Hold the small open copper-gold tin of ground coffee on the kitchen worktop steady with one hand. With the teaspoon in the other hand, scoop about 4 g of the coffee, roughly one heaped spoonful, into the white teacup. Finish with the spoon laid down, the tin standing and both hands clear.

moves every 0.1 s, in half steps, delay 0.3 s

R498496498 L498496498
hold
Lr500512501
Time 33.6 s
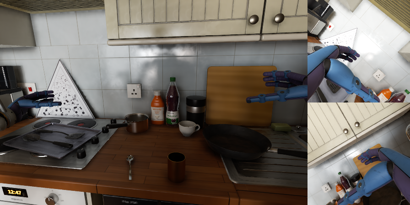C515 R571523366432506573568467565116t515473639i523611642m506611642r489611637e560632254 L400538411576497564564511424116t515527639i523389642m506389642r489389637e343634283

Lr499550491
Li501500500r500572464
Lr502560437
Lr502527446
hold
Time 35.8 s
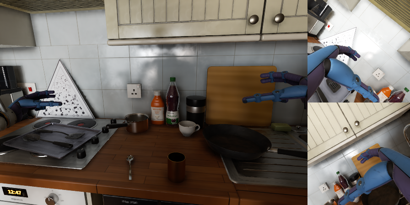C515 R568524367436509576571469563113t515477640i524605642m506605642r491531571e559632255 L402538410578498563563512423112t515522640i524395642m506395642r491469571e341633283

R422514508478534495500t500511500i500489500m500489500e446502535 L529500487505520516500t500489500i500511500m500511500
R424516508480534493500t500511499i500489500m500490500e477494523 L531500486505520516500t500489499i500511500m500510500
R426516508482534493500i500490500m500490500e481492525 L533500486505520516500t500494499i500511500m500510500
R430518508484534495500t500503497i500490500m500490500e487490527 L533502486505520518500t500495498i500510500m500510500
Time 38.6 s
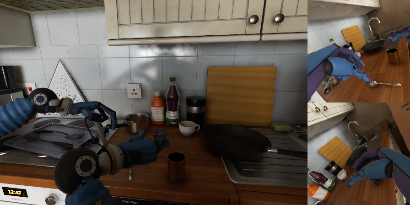C515 R492558370512511599599509487035t515517644i524566642m506566642r491532571e511643259 L456566393555583490427542446030t515481645i524436642m506436642r491468571e316575318

R483528485527486529500e499526442 L547534486518526533500
R485526485527486529500e499524442 L545532486518526533500
R487524487525486527500e501522444 L541530488516524531500
R489522489523486525500e502518452 L538528490513520527500
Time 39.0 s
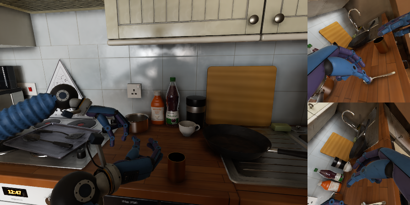C515 R488563368505494600596529497035t515517644i524566642m506566642r491532571e516647250 L463573392534594491411529464030t515481645i524436642m506436642r491468571e327570327

R492516490517490519500e502512466 L528520491511514519500
R494508492511494511500 L518510493507510512500
R498500496 L508502496
L504498498502502502500
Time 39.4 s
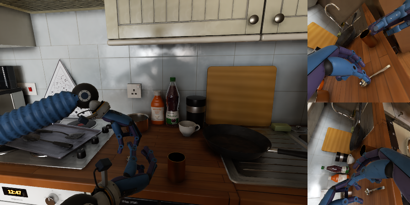C515 R484569365498474597586548515035t515517644i524566642m506566642r491532571e515652238 L471582390509600499402509485030t515481645i524436642m506436642r491468571e339564334

R502498498500498500500 L502496498
hold
hold
hold
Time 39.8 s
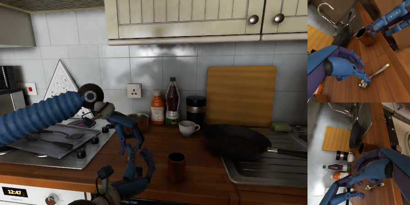C515 R484569365497471596584550518035t515517644i524566642m506566642r491532571e516653236 L472583390506600501401506489030t515481645i524436642m506436642r491468571e342563335

hold
L502494496
R502494496
L502494496
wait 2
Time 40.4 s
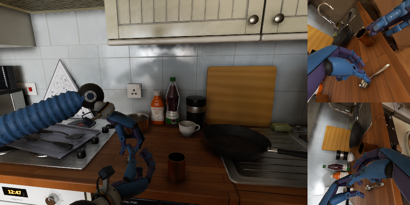C515 R484569365496471596584550519035t515517644i524566642m506566642r491532571e516653235 L473583389506600501401506489030t515481645i524436642m506436642r491468571e342563335

hold
L504508498500498500500t500498500i500503500m500503500
L506520500500496500500t500496500i500505500m500505500
L508538500498494502500t500496500m500505500e506514498
L508550500498494502500t500499500i500501500m500501500e504518496
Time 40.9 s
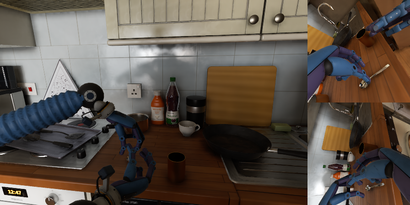C515 R484569364496471596584550519035t515517644i524566642m506566642r491532571e516653235 L473582389506600501401506489030t515481645i524436642m506436642r491468571e342563335

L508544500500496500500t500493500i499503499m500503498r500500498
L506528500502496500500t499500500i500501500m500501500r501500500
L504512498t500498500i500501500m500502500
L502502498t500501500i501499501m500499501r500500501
